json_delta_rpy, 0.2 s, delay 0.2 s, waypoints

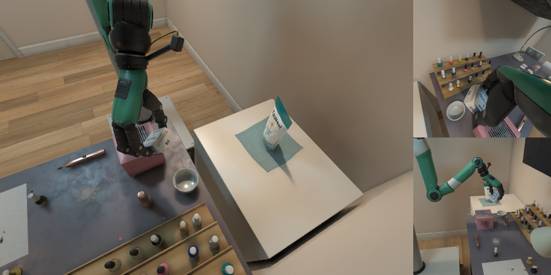R 559 -33 224, 17 19 -97, 59 -81 -6, 55, tips 21 20 153, 31 95 155, 6 96 154. Camera 856 -54 640, -48 28 -83, 46 89 3

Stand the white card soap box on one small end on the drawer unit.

{"arm": {"position": {"x": 11.8, "y": 95.5, "z": -13.0}, "rotation": {"roll": 9.7, "pitch": -12.2, "yaw": 1.4}, "grip": 0.34, "thumb": {"thumb_x": 1.8, "thumb_y": 25.6, "thumb_z": -4.9}, "index": {"index_x": -0.6, "index_y": -17.9, "index_z": -3.0}, "middle": {"middle_x": 0.3, "middle_y": -10.3, "middle_z": -2.2}}}
